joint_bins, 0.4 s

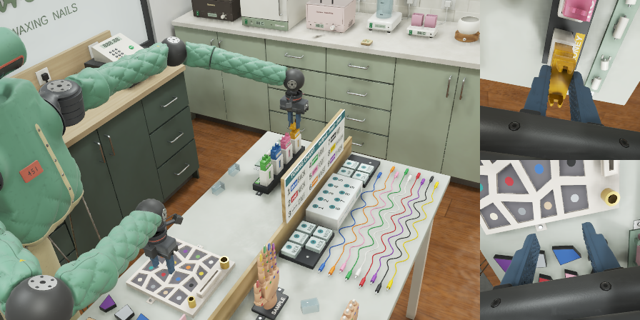R joints 94 31 -115 129 -104 70 23, 514 -22 149, 0 0 -100, 98 -21 0, 50. L joints 81 77 -96 73 93 -75 -108, 711 843 159, -1 -1 -100, -97 22 0, 22. Torso joints 827. Base. Camera 1163 -902 1246, -31 76 -57, 94 32 -9

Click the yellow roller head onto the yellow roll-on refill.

128 128 128 128 128 128 128 117 125 127 128 126 129 131 127 2 128 128 128 128
